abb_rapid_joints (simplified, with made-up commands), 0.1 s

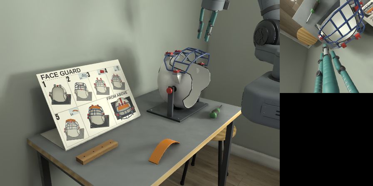R joints 50 -15 18 84 -18 74 123, 525 -361 373, 24 -11 -96, 2 99 -11, 33. Torso joints 753. Camera -15 760 472, 62 -72 -31, -76 -65 0
MoveAbsJ [49.9,-14.8,18.4,83.6,-17.9,74.3,123.4], v10, fine, tool0;
g_MoveTo 32.6;
Set_torso [753.0];

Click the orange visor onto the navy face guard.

MoveAbsJ [48.3,-18.2,5.3,95.4,-19.0,70.4,123.1], v600, fine, tool0;
g_MoveTo 68.3;
